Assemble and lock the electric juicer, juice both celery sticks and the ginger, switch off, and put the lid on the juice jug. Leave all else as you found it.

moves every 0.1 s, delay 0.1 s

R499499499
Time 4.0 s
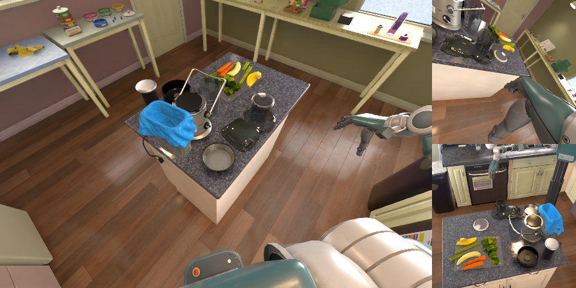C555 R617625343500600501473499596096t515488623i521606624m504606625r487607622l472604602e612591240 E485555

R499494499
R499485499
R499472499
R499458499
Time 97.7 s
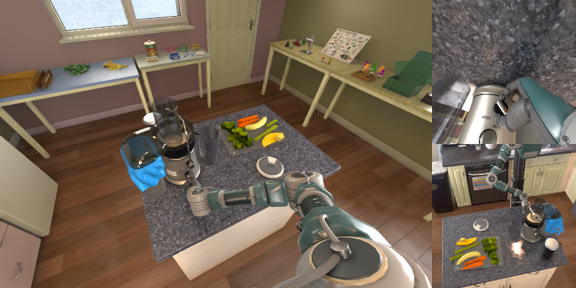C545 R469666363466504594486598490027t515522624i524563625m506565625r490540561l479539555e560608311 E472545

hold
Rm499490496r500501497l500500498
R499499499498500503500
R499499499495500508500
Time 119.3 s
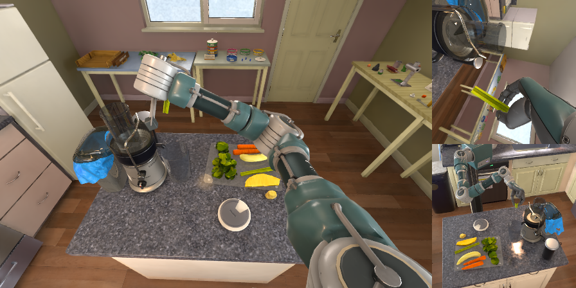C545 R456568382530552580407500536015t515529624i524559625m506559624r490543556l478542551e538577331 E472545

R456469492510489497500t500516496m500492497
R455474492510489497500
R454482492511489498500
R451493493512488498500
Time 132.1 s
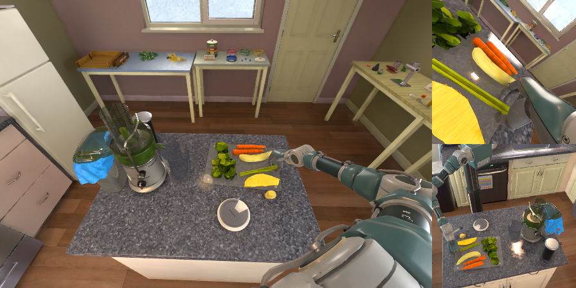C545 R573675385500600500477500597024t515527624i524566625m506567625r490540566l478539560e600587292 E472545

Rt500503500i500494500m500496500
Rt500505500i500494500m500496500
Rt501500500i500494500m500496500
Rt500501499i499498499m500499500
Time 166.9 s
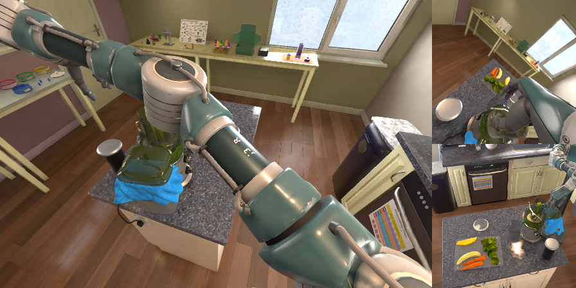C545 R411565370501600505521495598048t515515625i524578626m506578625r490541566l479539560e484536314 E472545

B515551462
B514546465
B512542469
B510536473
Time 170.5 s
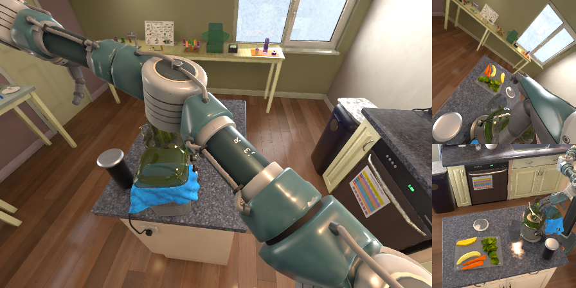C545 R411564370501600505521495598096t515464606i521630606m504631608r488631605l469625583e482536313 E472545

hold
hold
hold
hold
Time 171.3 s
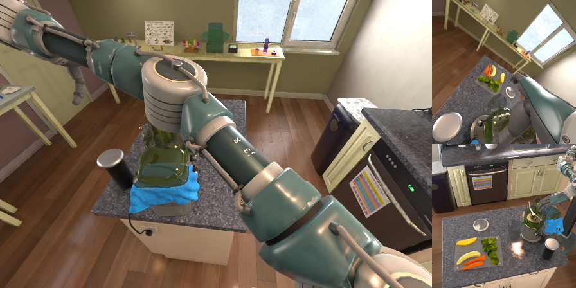C545 R411564370501600505521495598096t515464606i521630606m504631608r488631605l469625583e482536313 E472545

hold
hold
hold
hold
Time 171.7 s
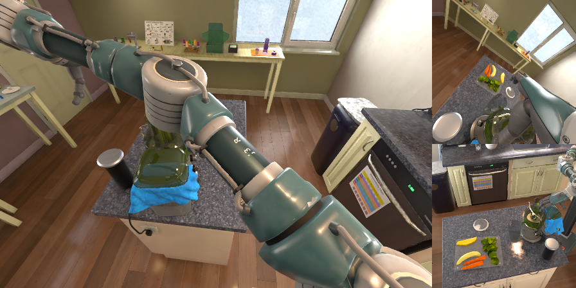C545 R411564370501600505521495598096t515464606i521630606m504631608r488631605l469625583e482536313 E472545

hold
hold
hold
hold
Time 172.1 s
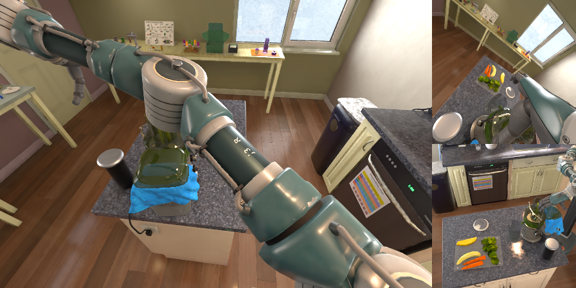C545 R411564370501600505521495598096t515464606i521630606m504631608r488631605l469625583e482536313 E472545

hold
hold
hold
hold
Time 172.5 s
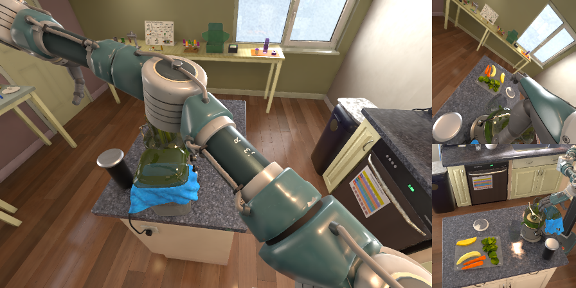C545 R411564370501600505521495598096t515464606i521630606m504631608r488631605l469625583e482536313 E472545

hold
hold
hold
hold
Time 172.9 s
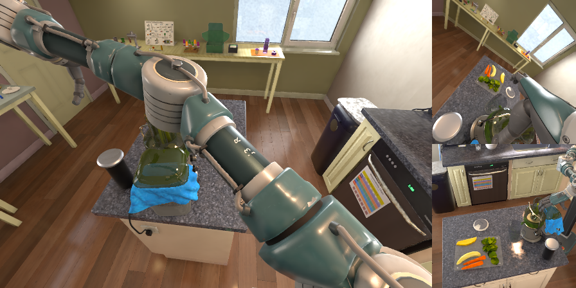C545 R411564370501600505521495598096t515464606i521630606m504631608r488631605l469625583e482536313 E472545

hold
hold
hold
hold
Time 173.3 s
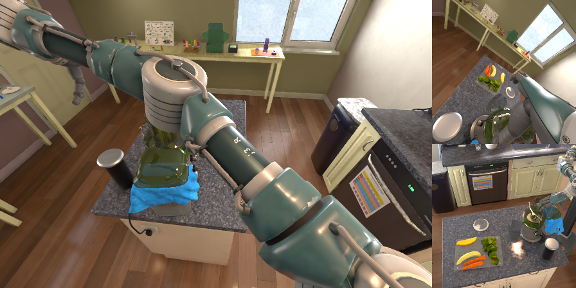C545 R411564370501600505521495598096t515464606i521630606m504631608r488631605l469625583e482536313 E472545

hold
hold
hold
hold
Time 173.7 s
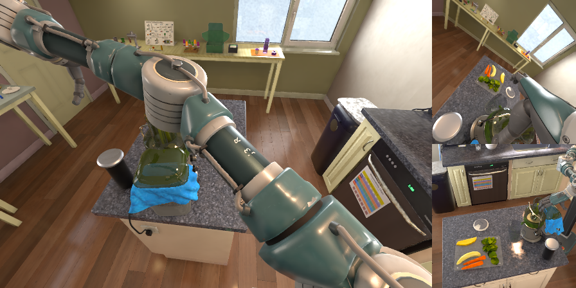C545 R411564370501600505521495598096t515464606i521630606m504631608r488631605l469625583e482536313 E472545

hold
hold
hold
hold
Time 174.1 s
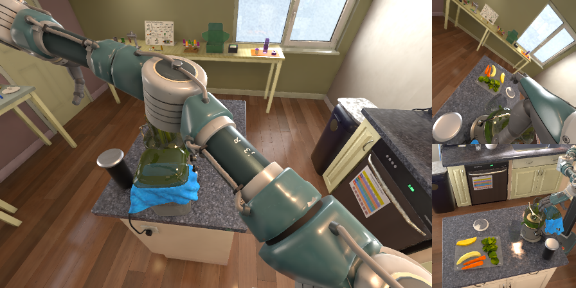C545 R411564370501600505521495598096t515464606i521630606m504631608r488631605l469625583e482536313 E472545

hold
hold
hold
hold
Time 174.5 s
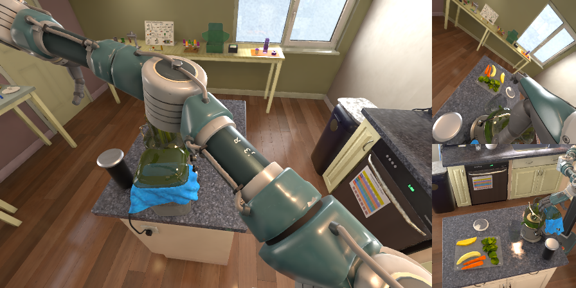C545 R411564370501600505521495598096t515464606i521630606m504631608r488631605l469625583e482536313 E472545

hold
hold
hold
hold
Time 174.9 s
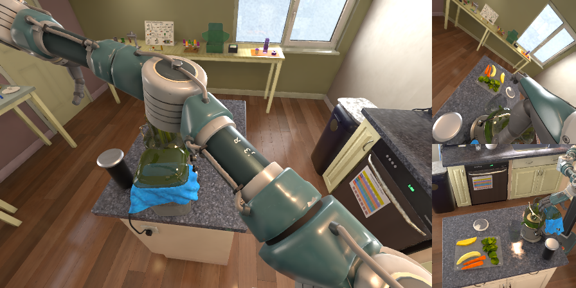C545 R411564370501600505521495598096t515464606i521630606m504631608r488631605l469625583e482536313 E472545

hold
hold
hold
R495515496500493500500t500501501i500500501m500499501r500499501l501499502e505505505
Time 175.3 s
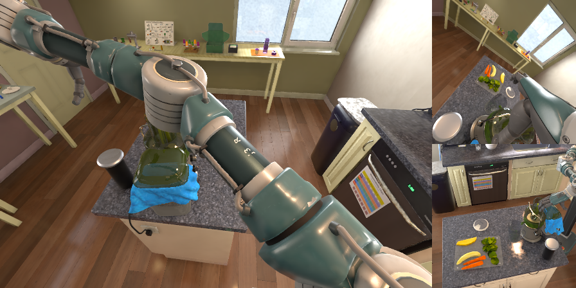C545 R411564370501600505521495598096t515464606i521630606m504631608r488631605l469625583e482536313 E472545

R490532494499486500500t500504503i500498502m500498501r500497502l501498503e510513512
R488541494499483500500t500502501i500499501e511521514
R487540494499482500500t500508506i499495503m500496501r500497502l501498502e508521511
R486541494499482500500t500500501i500499502m500498502
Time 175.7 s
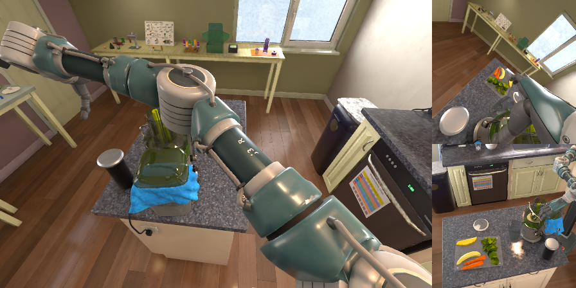C545 R406579368500600504498496600096t515468609i521627608m504628610r488628607l470623587e487543318 E472545

R486540493498482500500t500501501i500499501m500499501r500498502l500499502
R486540492498482500500t500511507i500493504m500496503
R486540493499482500500t500502502i500496503m500497503r500497502l500500501
R486541494499482500500t500503502i500497502m500499501
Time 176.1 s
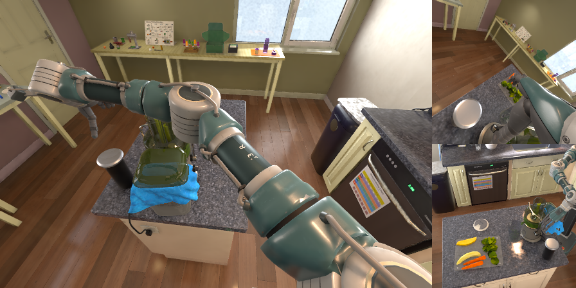C545 R401594366500600502475498597096t515474614i521623612m504625612r488626609l470621588e489550320 E472545

R486540494499482500500t500494497i500502500m500500501
R486538493499483500500t500500501i500500501m500499500r500499502l501499501
R486536493499483500500t500512506i500493503m500495502r500498503l501499501e494519494
R487535494499484500500t500502501i500497502m500497503e491516493
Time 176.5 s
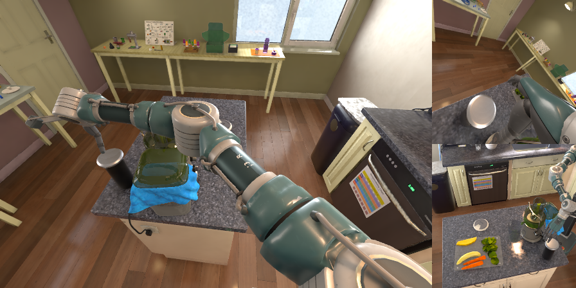C545 R394614364500600500448500586096t515475615i521621614m504623614r488623611l471618591e488563320 E472545

R489533495500486500500t500507504i500495503m500498502e490516492
R494521496500492500500t500494497i500503499m500500501e493515493
R498506497t500504502i500498501m500498501e496506496
Rt500495497i500503499m500501500
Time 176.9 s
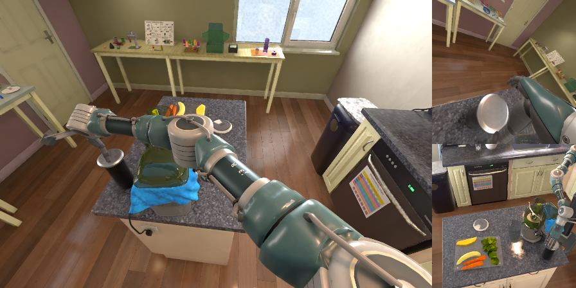C545 R391623363500600500437500578096t515477617i521619615m504621616r488622613l472618591e486567318 E472545

R501499498m500501500
Rt500495497i500502499
hold
hold
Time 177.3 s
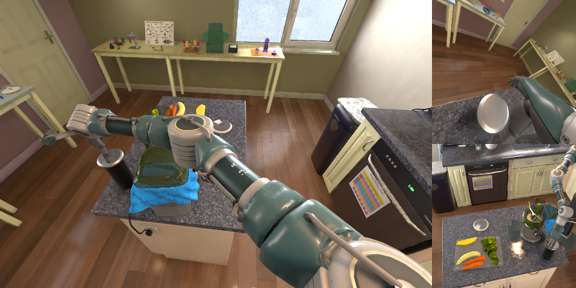C545 R391623363500600500438500578096t515473614i521621615m504621616r488622613l472618591e486567318 E472545

hold
hold
hold
hold
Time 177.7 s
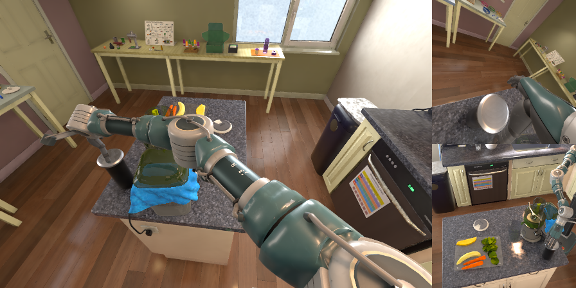C545 R391623363500600500438500578096t515473614i521621615m504621616r488622613l472618591e486567318 E472545

hold
hold
hold
hold
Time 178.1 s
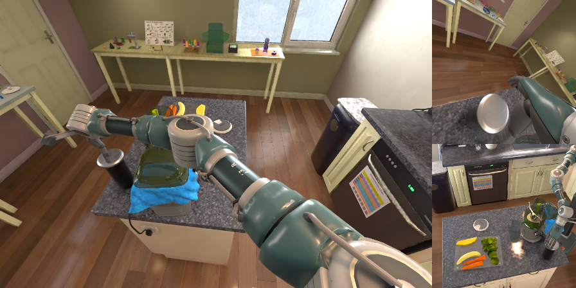C545 R391623363500600500438500578096t515473614i521621615m504621616r488622613l472618591e486567318 E472545

hold
hold
hold
hold
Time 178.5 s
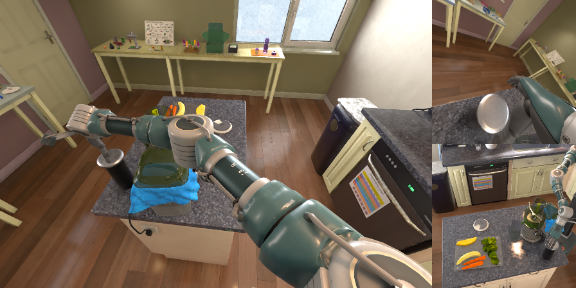C545 R391623363500600500438500578096t515473614i521621615m504621616r488622613l472618591e486567318 E472545

hold
hold
hold
hold
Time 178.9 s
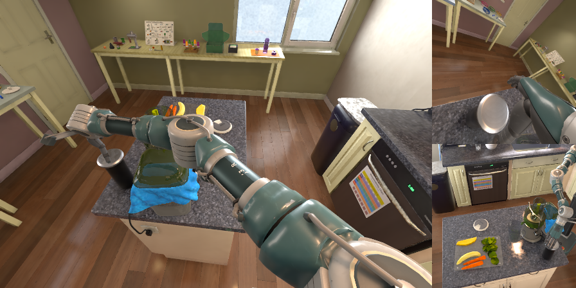C545 R391623363500600500438500578096t515473614i521621615m504621616r488622613l472618591e486567318 E472545

hold
hold
hold
hold
